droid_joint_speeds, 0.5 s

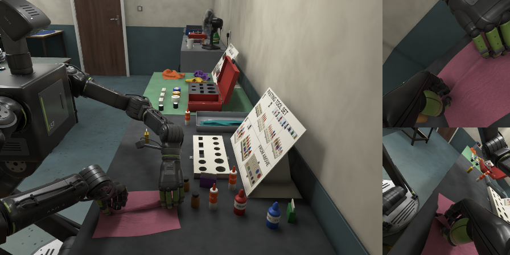R joints 57 75 -77 129 98 -52 -48, 299 -195 15, 1 1 -100, 0 100 1, 9, tips 16 42 122, 21 68 126, 4 62 124, -13 61 122, -28 63 109. L joints 67 2 -74 69 80 -61 -31, 475 -152 14, 3 -1 -100, 0 100 -1, 0, tips 16 -45 121, 21 -60 124, 4 -60 125, -12 -57 122, -28 -59 109. Torso joints 357. Base. Camera 537 -832 620, 1 90 -44, 100 -1 2

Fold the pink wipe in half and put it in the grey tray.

[0.00, 0.01, 0.00, 0.00, 0.01, 0.00, -0.01, 1.00, 0.000, 0.005, -0.001, 0.000, -0.004, -0.001, 0.000, -0.002, -0.002, 0.000, -0.004, 0.000, 0.000, -0.002, 0.000, 0.00, 0.00, 0.00, 0.00, 0.00, 0.00, 0.00, 0.99, 0.000, 0.000, 0.000, 0.000, 0.000, 0.000, 0.000, 0.000, 0.000, 0.000, 0.000, 0.000, 0.000, 0.000, 0.000, 0.000, 0.000, 0.000, 0.000]
